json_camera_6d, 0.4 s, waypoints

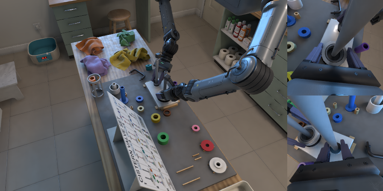R 75 -85 1250, -39 91 9, -83 -40 39, 34. L 114 -15 1181, -36 1 93, 86 -40 33, 73. Base. Camera 1697, -2 -68 -73
{"right": {"position": [0.075, -0.085, 1.250], "rotation": [-0.394, -0.078, -0.916, -0.830, -0.396, 0.391], "gripper": 0.034}, "left": {"position": [0.114, -0.015, 1.181], "rotation": [-0.373, -0.918, -0.135, 0.857, -0.397, 0.330], "gripper": 0.073}, "base": [0.000, 0.000, 0.000]}

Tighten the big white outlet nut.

{"right": {"position": [0.074, -0.085, 1.250], "rotation": [-0.662, -0.318, -0.679, -0.338, -0.682, 0.649], "gripper": 0.026}, "left": {"position": [0.115, -0.013, 1.179], "rotation": [0.047, -0.996, -0.074, 0.995, 0.053, -0.082], "gripper": 0.064}, "base": [0.000, 0.000, 0.000]}
